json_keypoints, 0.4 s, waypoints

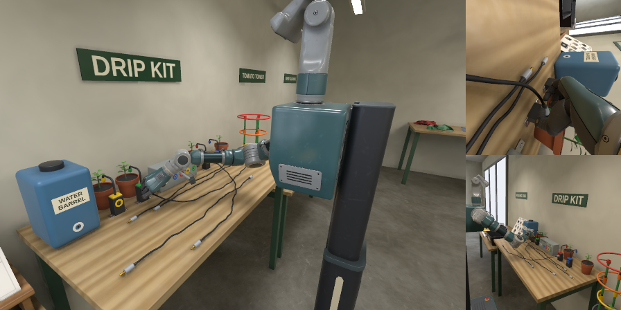R 670 60 41, 68 -1 -74, -7 99 -8, 8, tips 18 30 106, 18 63 108, 7 44 74, -10 41 66, -22 39 60. Base. Camera -75 616 513, 48 -82 -31, -86 -51 2
{"arm": {"points": [588.5, 61.1, 129.4, 670.6, 46.4, 42.0, 668.6, 74.1, 39.9], "thumb": [17.6, 30.5, 106.4], "index": [18.1, 62.9, 107.5], "middle": [6.6, 43.8, 74.0], "ring": [-9.7, 40.6, 66.1], "little": [-21.6, 39.4, 59.7]}, "base": [0.0, 0.0, 0.000]}

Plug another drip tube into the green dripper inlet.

{"arm": {"points": [589.5, 61.1, 131.4, 671.4, 49.0, 43.8, 669.8, 71.3, 42.1], "thumb": [17.6, 34.7, 106.2], "index": [18.1, 57.7, 106.6], "middle": [6.5, 43.9, 73.2], "ring": [-9.8, 40.3, 66.1], "little": [-20.9, 38.7, 59.3]}, "base": [0.6, 0.0, -0.001]}
